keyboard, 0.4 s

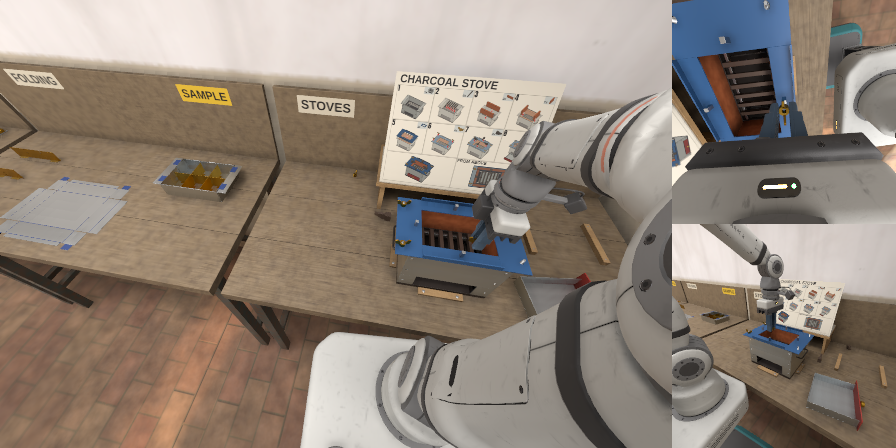R 303 443 307, -2 100 0, -21 0 -98, 14. Base. Camera 674, 0 78 62, 100 0 0

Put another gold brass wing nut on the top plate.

> d84 f17 s9 q1 x14
